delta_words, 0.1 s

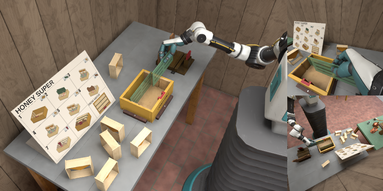R 103 961 1065, -34 78 -52, -89 -9 45, 0, tips 16 39 124, 22 53 126, 4 52 125, -13 50 121, -27 49 109. Base. Camera 1163, 0 76 65, 100 0 0

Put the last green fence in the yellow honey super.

R left 30 near 49 tipaway 1 ccw 1t501518492i499488495m500496498r500498499l500500500 B500500500
